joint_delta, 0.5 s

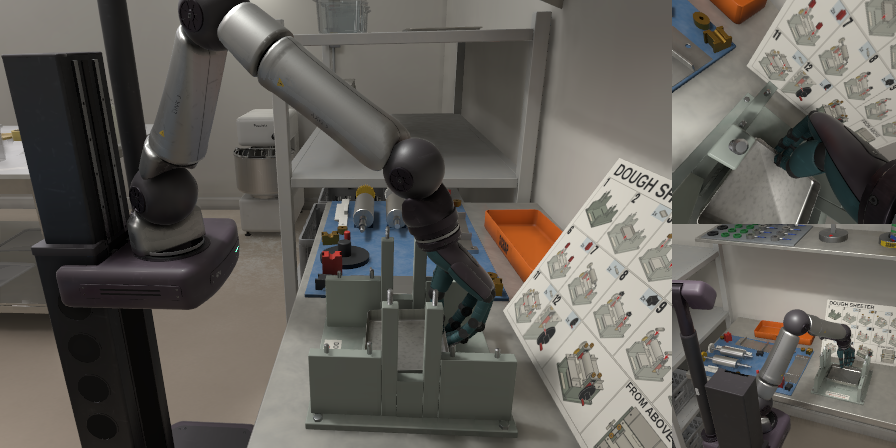R joints 34 34 10 90 4 37 -33, 544 -220 57, -27 -7 -96, 96 2 -27, 0, tips 15 38 125, 20 52 126, 4 52 125, -12 50 122, -28 49 109. Torso joints 574. Base. Camera 450 -843 439, -9 94 -34, 100 8 -2

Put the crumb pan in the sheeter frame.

R485498492520484461504500t502518492i500489495m500498499r499499500 B500500500
